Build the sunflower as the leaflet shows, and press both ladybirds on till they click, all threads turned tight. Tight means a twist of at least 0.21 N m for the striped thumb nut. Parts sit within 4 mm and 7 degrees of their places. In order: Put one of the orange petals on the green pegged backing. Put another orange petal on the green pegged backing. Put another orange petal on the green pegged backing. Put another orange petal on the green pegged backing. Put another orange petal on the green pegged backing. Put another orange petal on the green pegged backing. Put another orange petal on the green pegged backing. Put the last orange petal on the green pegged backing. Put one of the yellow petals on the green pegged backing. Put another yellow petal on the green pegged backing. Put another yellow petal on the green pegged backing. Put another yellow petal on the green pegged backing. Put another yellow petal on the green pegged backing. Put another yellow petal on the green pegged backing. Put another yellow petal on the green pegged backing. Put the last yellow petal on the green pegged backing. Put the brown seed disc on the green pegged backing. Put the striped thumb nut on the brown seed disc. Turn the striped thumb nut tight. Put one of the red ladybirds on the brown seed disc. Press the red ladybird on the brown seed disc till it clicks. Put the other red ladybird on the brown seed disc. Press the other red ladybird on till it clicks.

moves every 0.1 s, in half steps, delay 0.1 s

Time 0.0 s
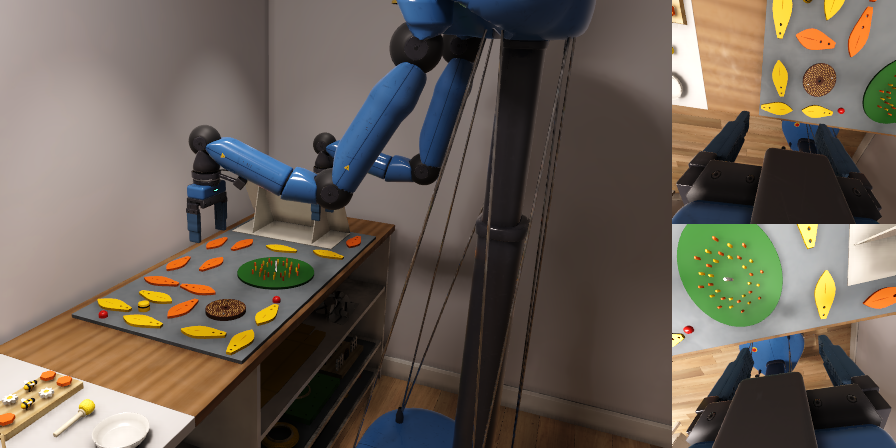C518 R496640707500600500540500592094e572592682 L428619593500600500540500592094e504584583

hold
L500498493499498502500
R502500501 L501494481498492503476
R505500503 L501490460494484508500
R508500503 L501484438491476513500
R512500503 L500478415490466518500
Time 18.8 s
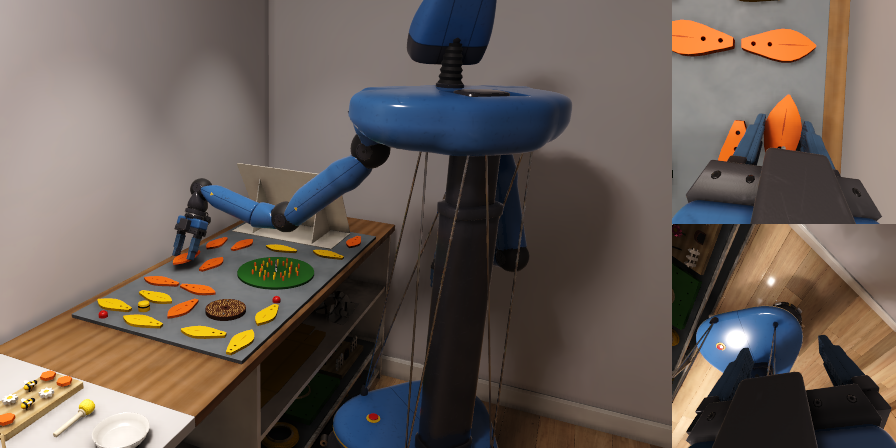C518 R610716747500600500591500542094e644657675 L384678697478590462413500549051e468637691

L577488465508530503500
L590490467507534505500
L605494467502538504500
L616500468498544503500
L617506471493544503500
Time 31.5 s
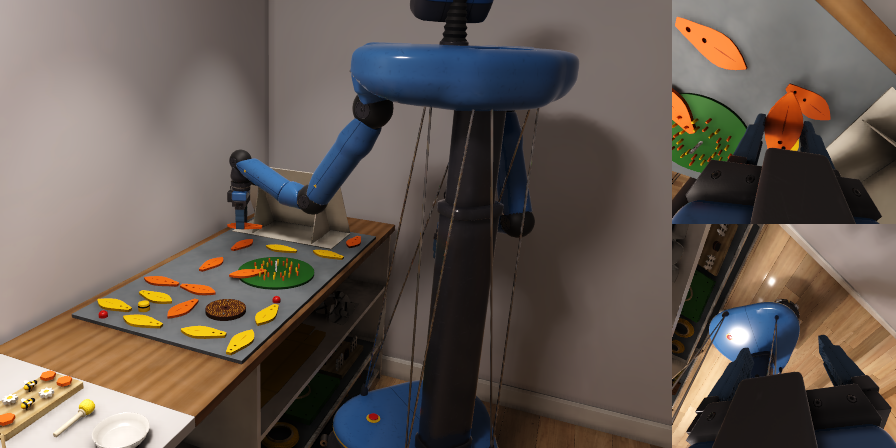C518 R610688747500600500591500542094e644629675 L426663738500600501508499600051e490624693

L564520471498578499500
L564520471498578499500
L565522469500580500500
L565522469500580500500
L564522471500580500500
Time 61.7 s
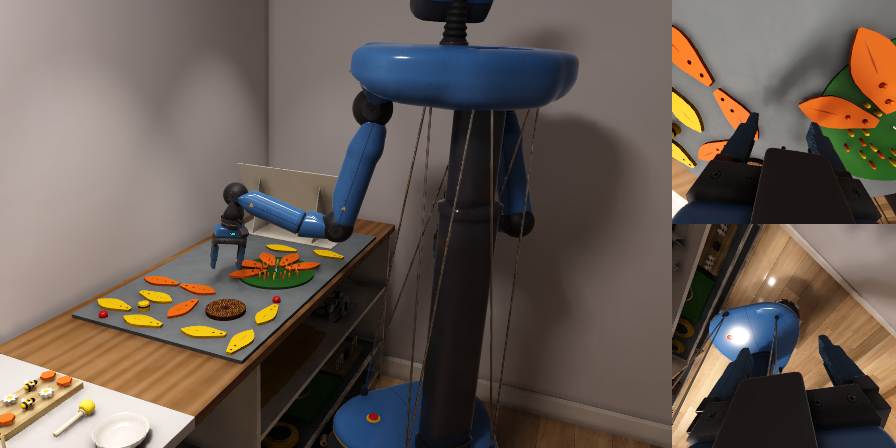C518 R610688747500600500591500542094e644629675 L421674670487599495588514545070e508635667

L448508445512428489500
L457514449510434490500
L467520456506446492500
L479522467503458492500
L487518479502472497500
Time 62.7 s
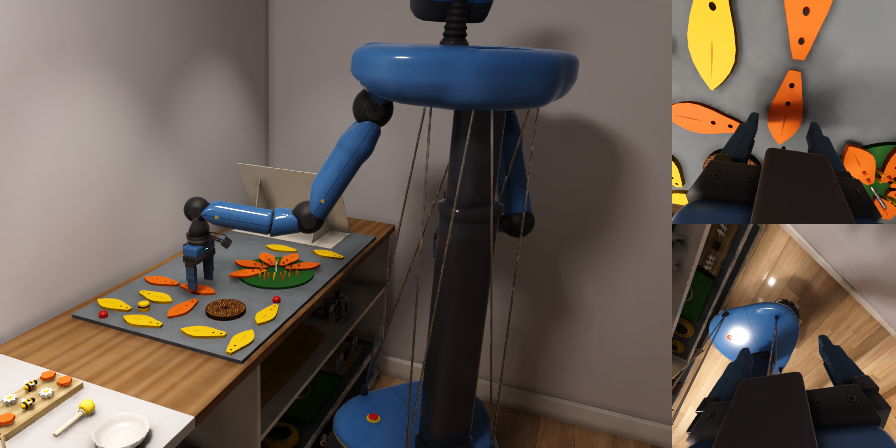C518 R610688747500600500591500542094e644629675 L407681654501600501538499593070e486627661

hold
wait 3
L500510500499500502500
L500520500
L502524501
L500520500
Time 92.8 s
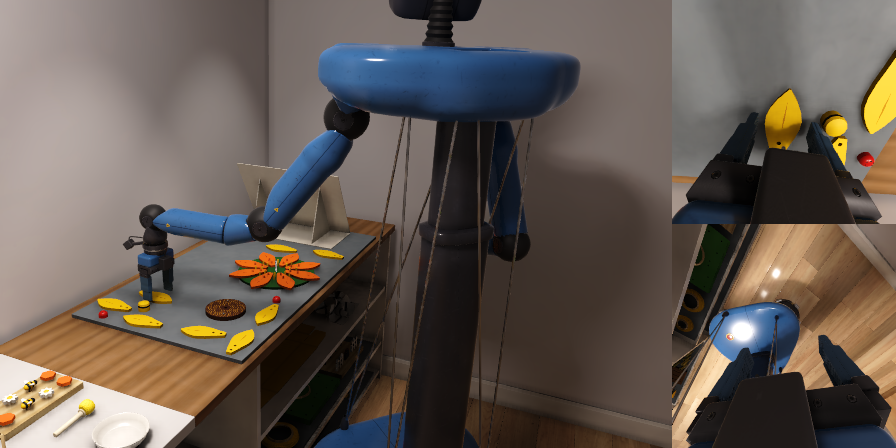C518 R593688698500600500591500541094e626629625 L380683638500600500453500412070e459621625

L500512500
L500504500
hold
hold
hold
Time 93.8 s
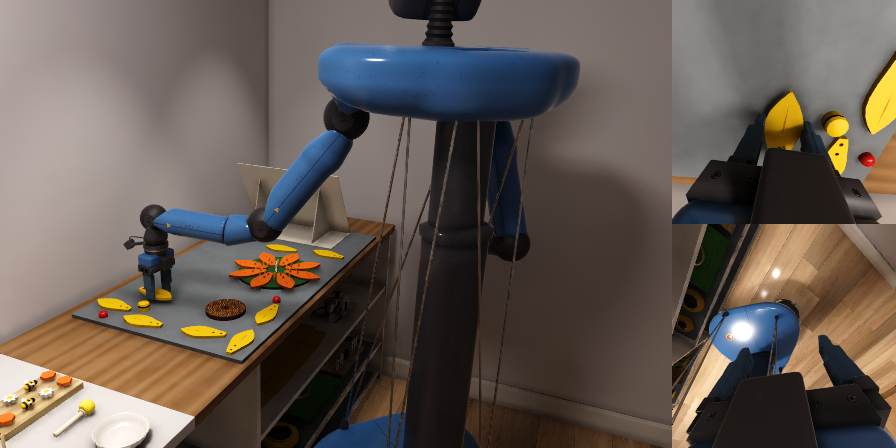C518 R592688698500600500591500541094e626629625 L380682639499600500451500413051e459621625

L552486530500544500500
L565488539498558499500
L578490546498566499500
L584492547501570498500
L585494549501574498500
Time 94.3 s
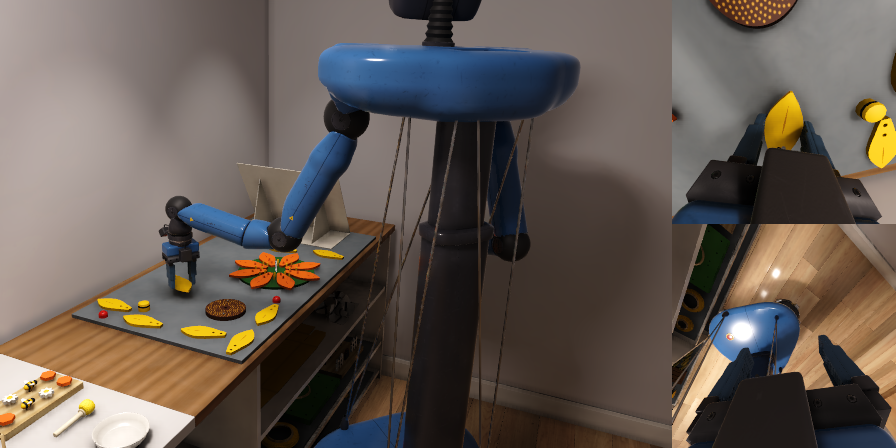C518 R593688698500600500591500541094e626629625 L397679649499600500415499447051e472629627

L584494550501574498500
L583496549500572500500
L583496549500574500500
L584496550499574497500
L584496550499572497500
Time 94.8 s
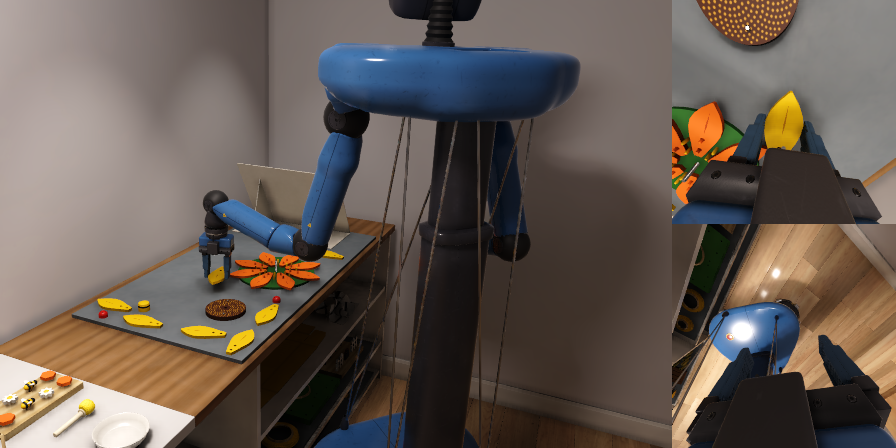C518 R593688698500600500591500541094e626629625 L421677662499600500401499515051e490635627

L578498546501568498500
L568502539501560498500
L552506530500546500500
L537508523500532500500
L521506515501520498500
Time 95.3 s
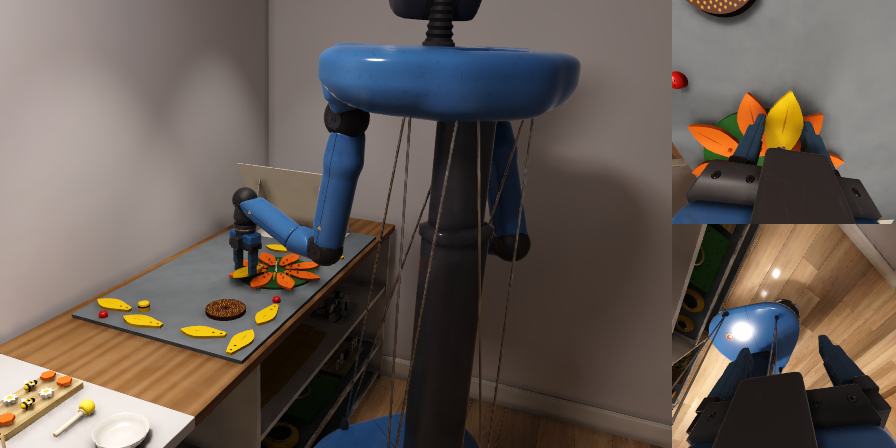C518 R593688698500600500591500541094e626629625 L438677672499600500422500563051e500637625

L513504506501510498500
hold
hold
L500500500500500500500
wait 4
L499502502
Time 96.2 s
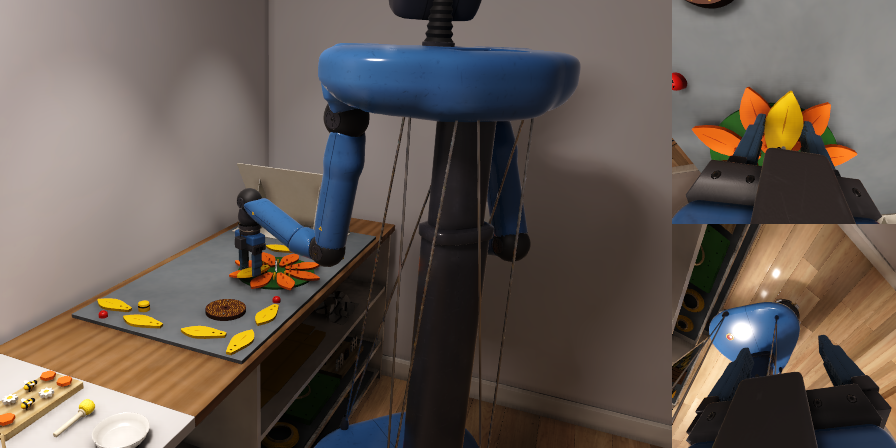C518 R593688698500600500591500541094e626629625 L441679674500600500429500570051e502637624

L499506502
L500508500
L500510500
L500510500
L500508500
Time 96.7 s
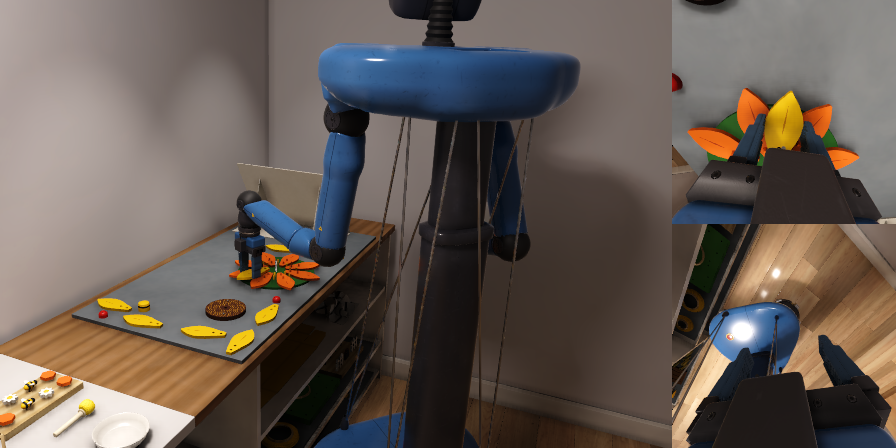C518 R593688698500600500591500541094e626629625 L441681674500600500429500570051e502637624

hold
hold
hold
L500500500500500500510
L500500500500500500509
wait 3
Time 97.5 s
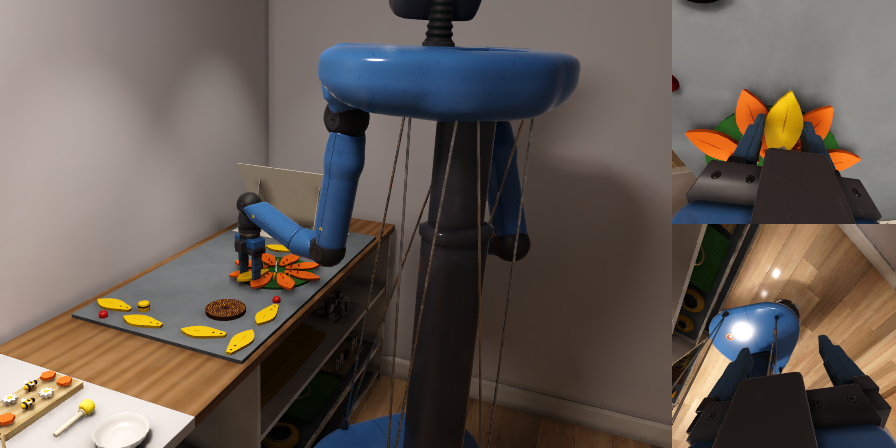C518 R593688698500600500591500541094e626629625 L441682674500600500429500570059e502637624

hold
L500490500
L500476500
L507472507500506500500
L522478525500514500500
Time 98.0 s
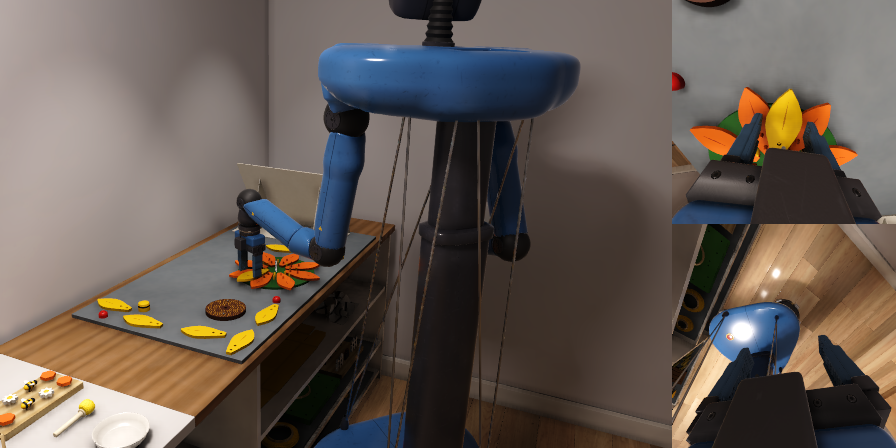C518 R593688698500600500591500541094e626629625 L441678675500600501429499570060e502637625

L540488544500526500510
L555492562500536500500
L567496575500544500500
L576500583500548500500
L578502587500550500500
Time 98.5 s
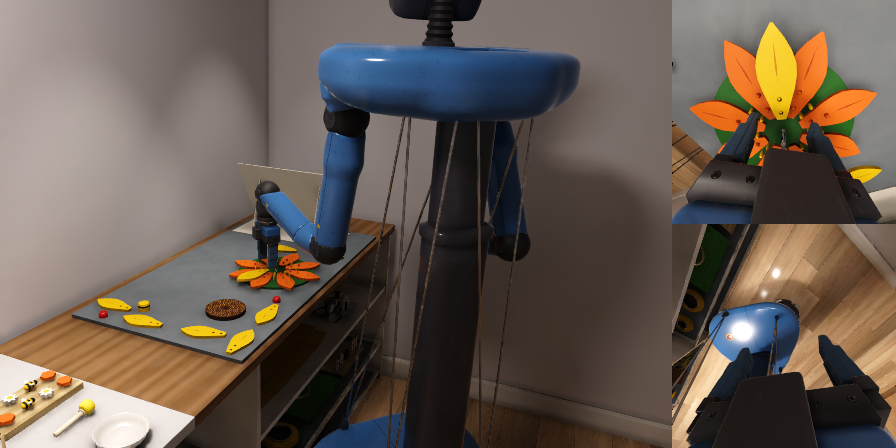C518 R593688698500600500591500541094e626629625 L455676690499600500454500589070e502637628

L578504587501552498500
L578504587501552498500
L580504588500552500500
L580502588500550500500
L578504587501550498500
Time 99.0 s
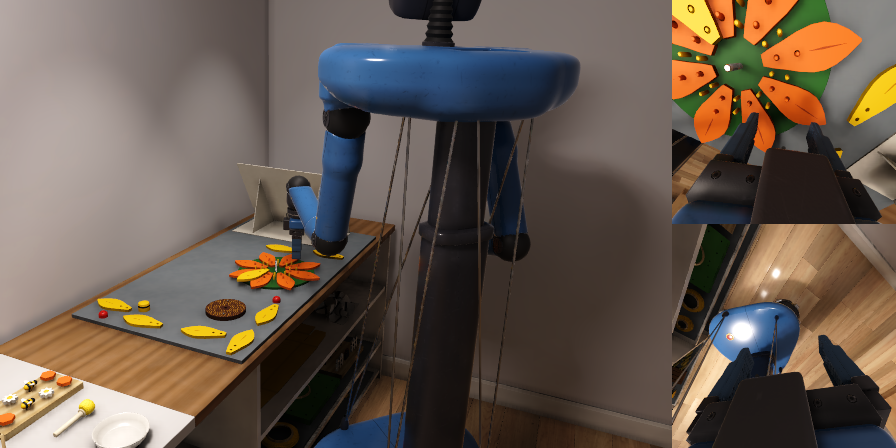C518 R592688698500600500591500541094e626629625 L475677712499600500497500600070e503635639

L575506585501550498500
L568508578501546498500
L555508564501536498500
L541510547501526498500
L527510531501518498500
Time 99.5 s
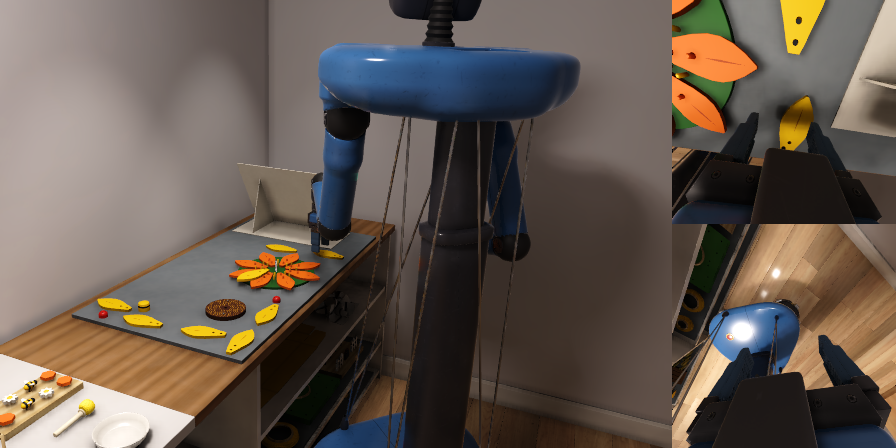C518 R593688698500600500591500541094e626629625 L495679734500600500541500591070e505630655

L516506516502510501500
L507502507502504501500
hold
hold
hold
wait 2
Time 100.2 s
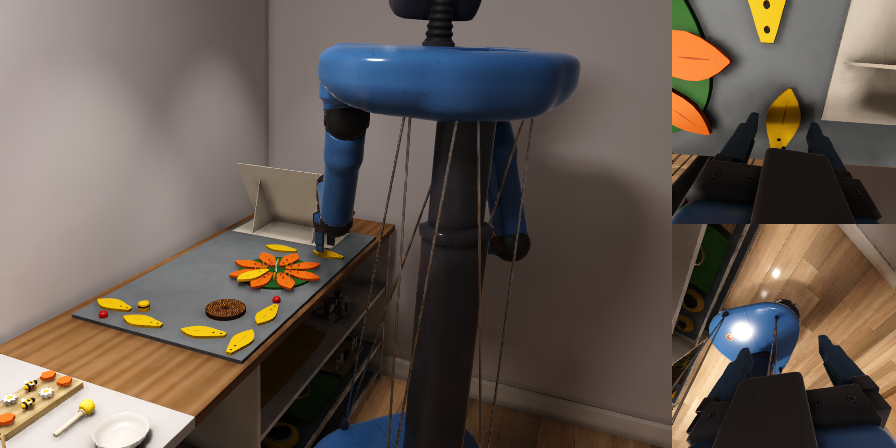C518 R593688698500600500591500541094e626629625 L498680738500600500547500588070e507628658

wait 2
L501512498498502499500
L501522498
L501524498
L501520498501500498471
L500512500
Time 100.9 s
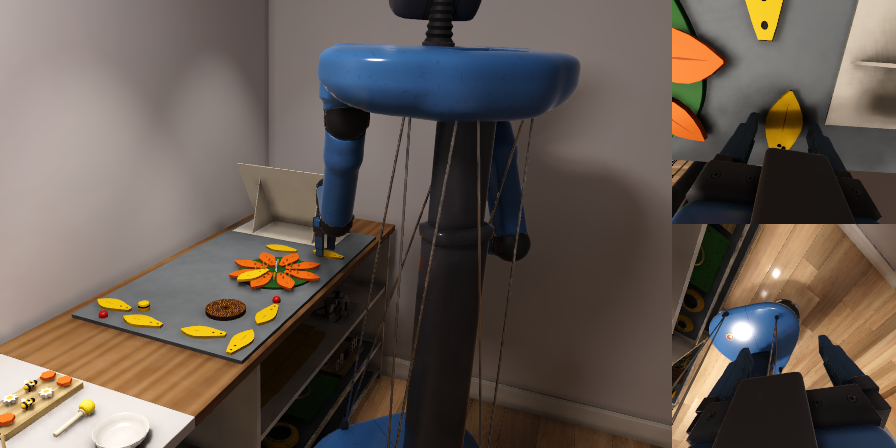C518 R593688698500600500591500541094e626629625 L499684737500600499548500588070e507628658

L500504500
hold
hold
hold
L500496500
L500486500
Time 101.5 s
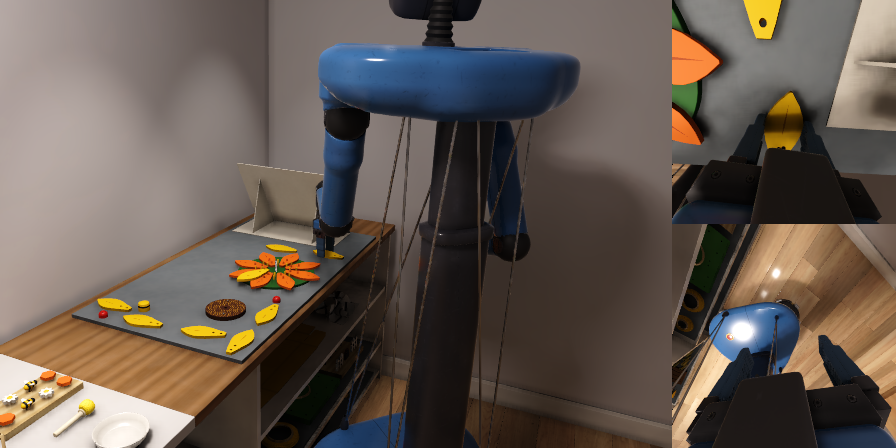C518 R593688698500600500591500541094e626629625 L499686737501600500548500588051e507628658

L497476498500502500500
L486474493500512500500
L471478485500522500500
L454482478499536502500
L440486471499548502500
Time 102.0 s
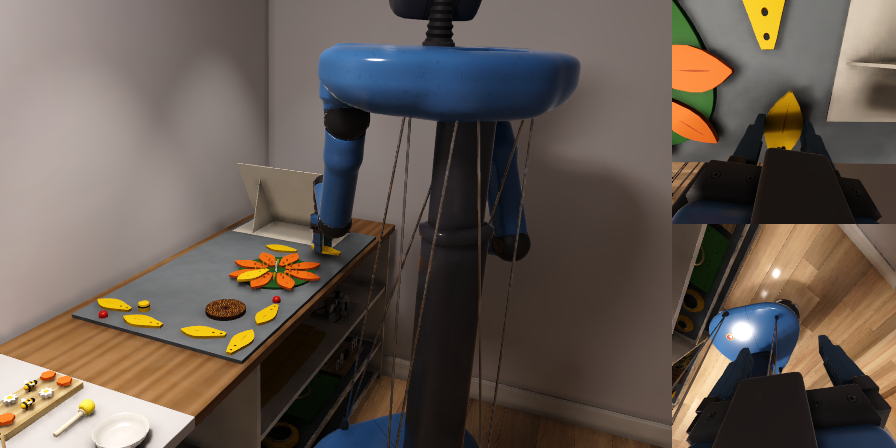C518 R593688698500600500591500541094e626629625 L496681736501600500553499585051e505629657

L429490466500554500500
L423492464500558500500
L423492464499562502500
L424494463499562502500
L429494466500556500500
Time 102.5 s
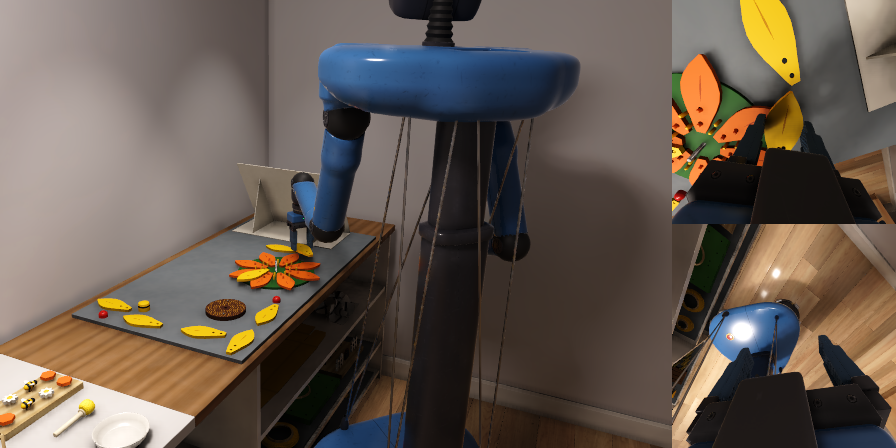C518 R593688698500600500591500541094e626629625 L478678728501600500587499550051e500630652

L438498470500550500500
L453502477499538502500
L464506485499528502500
L478506493500518500500
L489504495500508500500
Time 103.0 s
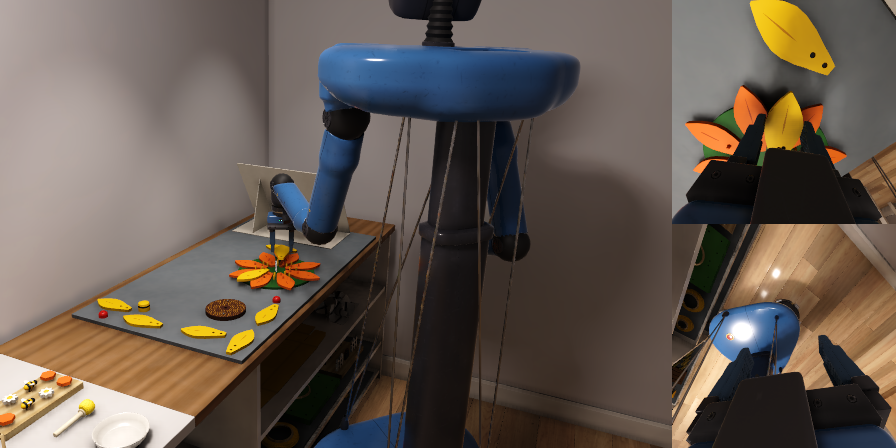C518 R592688698500600500591500541094e626629625 L461678720500600500600500504051e495631649

L497502498
hold
hold
L500500500500502500500
hold
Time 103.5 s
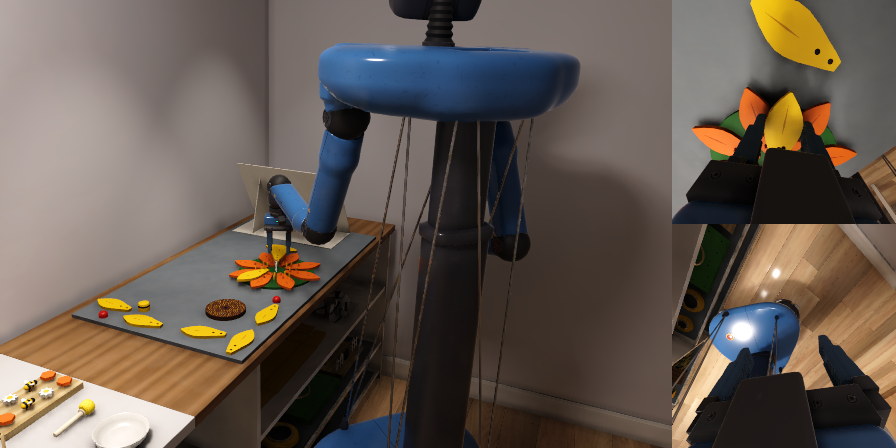C518 R593688698500600500591500541094e626629625 L459678719500600500600500501051e495631649

hold
hold
L500502500500498500500
L503504499
L503508499
L500510500
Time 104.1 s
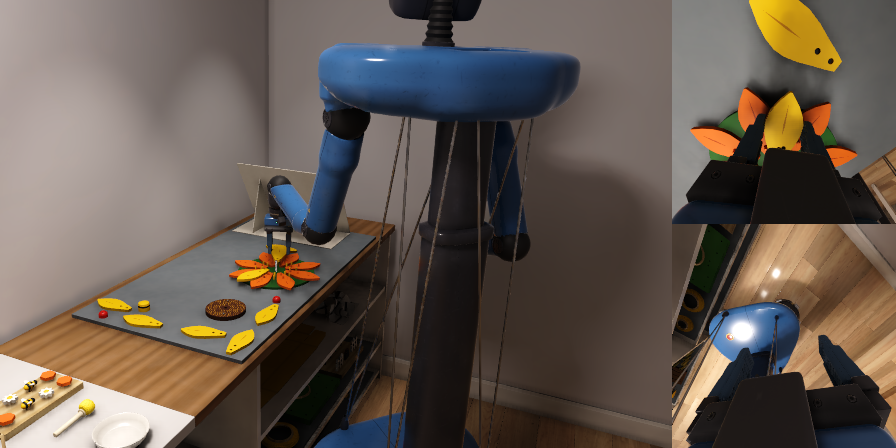C518 R593688698500600500591500541094e626629625 L460679719500600499600500501051e495631649

L500510500
L500508500
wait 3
L500500500500500500510
L500500500500500500509
hold
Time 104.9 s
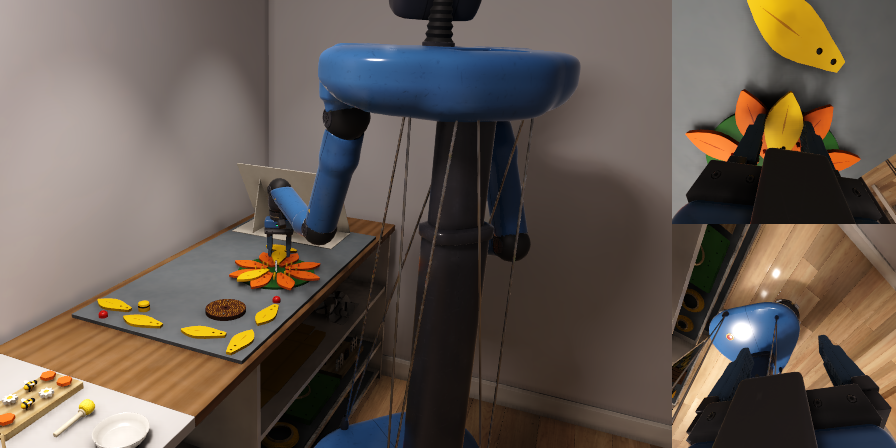C518 R593688698500600500591500541094e626629625 L460682719500600499600500501051e495631648

hold
hold
hold
L500490500
L500476500
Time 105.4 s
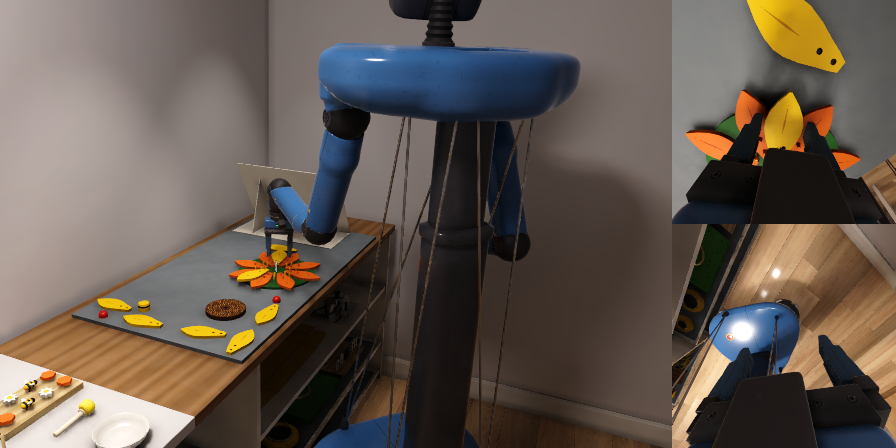C518 R593688698500600500591500541094e626629625 L460681719500600499600500501060e495631648

L499476504500492500500
L499488516500480500500
L498500528500466500510
L496504538500452500500
L495504547500442500500
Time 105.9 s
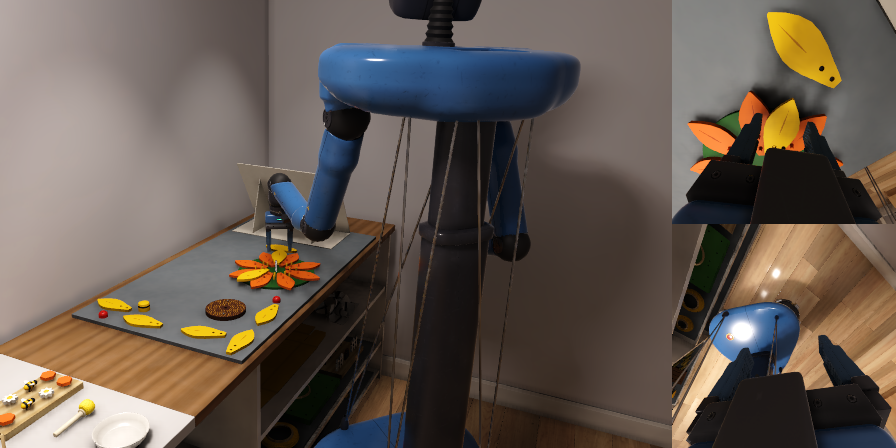C518 R593688698500600500591500541094e626629625 L459678723500600500598500520060e494629652

L494504552500436500500
L494504554502432501500
L493504556502430501500
L496504553500434500500
L495504547500440500500
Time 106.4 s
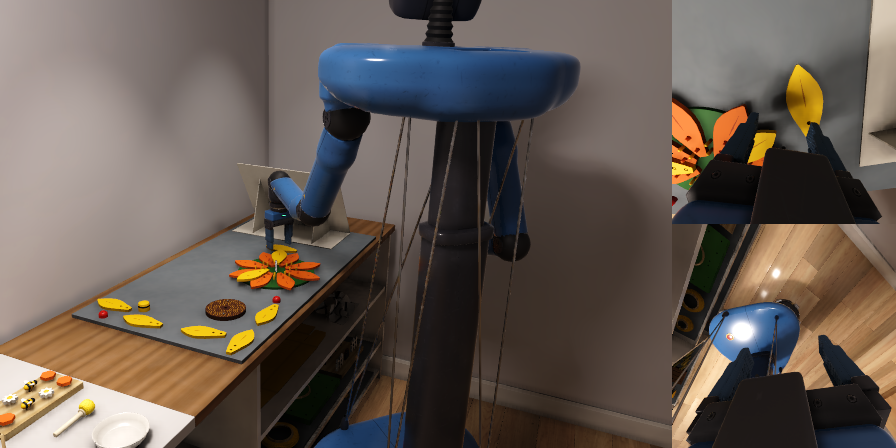C518 R593688698500600500591500541094e626629625 L457679738500600500568500574070e490622664

L495502540502450501500
L497500529502462501500
L498500521500476500500
L499500512500486500500
hold
